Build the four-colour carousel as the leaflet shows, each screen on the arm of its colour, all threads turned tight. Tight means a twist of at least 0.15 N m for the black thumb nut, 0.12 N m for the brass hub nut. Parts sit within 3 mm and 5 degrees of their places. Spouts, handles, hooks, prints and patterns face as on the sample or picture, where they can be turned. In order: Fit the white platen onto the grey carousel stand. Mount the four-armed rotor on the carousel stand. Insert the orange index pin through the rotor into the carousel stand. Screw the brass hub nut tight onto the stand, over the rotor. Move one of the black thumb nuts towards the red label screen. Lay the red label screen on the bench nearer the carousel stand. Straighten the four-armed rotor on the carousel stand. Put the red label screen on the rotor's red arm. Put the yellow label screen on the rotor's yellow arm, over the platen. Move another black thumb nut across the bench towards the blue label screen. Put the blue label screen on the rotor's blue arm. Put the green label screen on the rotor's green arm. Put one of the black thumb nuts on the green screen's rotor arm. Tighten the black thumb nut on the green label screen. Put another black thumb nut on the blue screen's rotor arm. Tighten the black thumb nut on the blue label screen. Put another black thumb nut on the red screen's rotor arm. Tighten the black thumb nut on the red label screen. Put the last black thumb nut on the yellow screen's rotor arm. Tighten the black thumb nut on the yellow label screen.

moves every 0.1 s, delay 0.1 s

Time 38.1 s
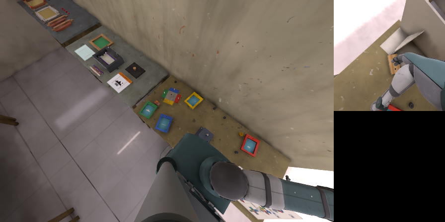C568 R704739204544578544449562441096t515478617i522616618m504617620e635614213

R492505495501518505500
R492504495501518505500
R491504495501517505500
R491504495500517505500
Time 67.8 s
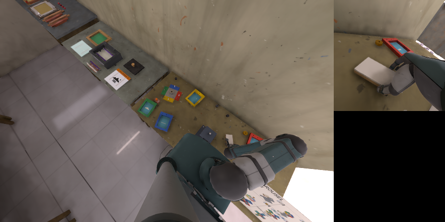C568 R640759272502595532600500496035t518511625i516578625m506545563e631625260

R500500501496495500500t499521497i501479496
R499500500498497500500t500507499i500493499
Rt500499500i500501500
Rt500497500i501503500
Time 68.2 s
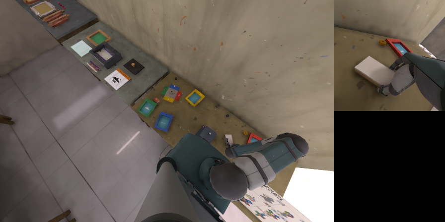C568 R640759272500596526600499503036t518510624i515578625m506545563e631623261

Rt500495500i501505500
Rt499492500i500510500m500499505
Rt498495500m500499506
Rt498498500i499505500m500500506
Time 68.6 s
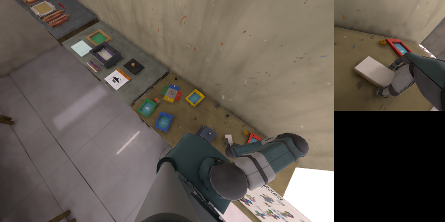C568 R640759272500596526600499503046t517504624i516586626m506544565e631623261

Rt498501500m500500506
Rt499502500m500500506
hold
hold
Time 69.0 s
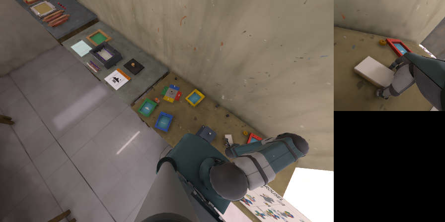C568 R640759272500596526600499503048t515504624i515589625m506544573e631623261

R501490500
R501479500
R501468498500501500500
R502460495
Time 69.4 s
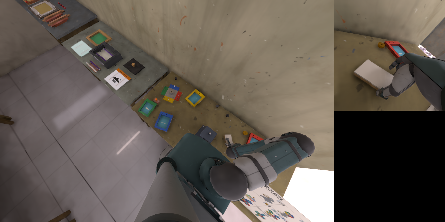C568 R641753272500596526600499503047t515504624i515589625m506544574e631619261

R503454493500502501500
R503451493500503501500
R503450493
R503452492500502500500
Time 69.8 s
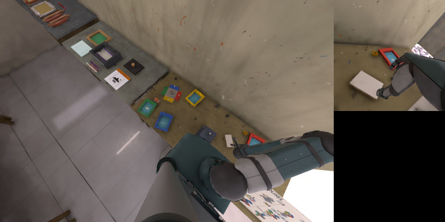C568 R642733269500596526600500499047t515505624i515589625m506544574e631600259

R503458493500502500500
R503464494500502500500
R502473496
R501482498500501500500
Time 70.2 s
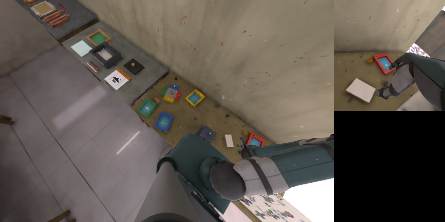C568 R643716266502597526600499496047t515505624i515589625m506544574e628580255

R500492499
hold
hold
R500500500
B494500507
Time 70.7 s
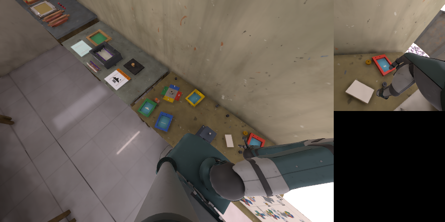C568 R643712266502597526600500496047t515505624i515589625m506544574e626575253

B484500518
B472499532
B461498544
R498499499 B452498554
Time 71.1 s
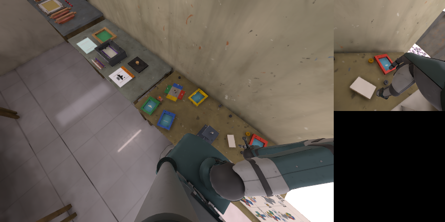C568 R643713266501597526600500496047t515505624i515589625m506544574e625575253

B445497562
R500500500 B439496570
B435496574
R499499500 B433495574
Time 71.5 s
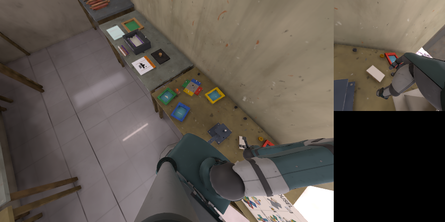C568 R643713266501597526600500496047t515505624i515589625m506544574e625575253

B434495575
B436496571
B440496565
B447497560
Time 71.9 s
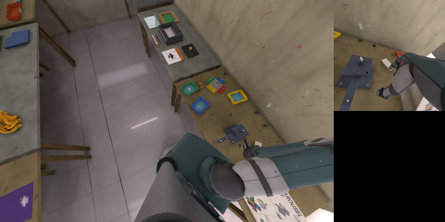C568 R643712266502596526600500496047t515505624i515589625m506544574e626575253

B456497551
R502501501 B465498539
B475499527
R501501500 B487499513
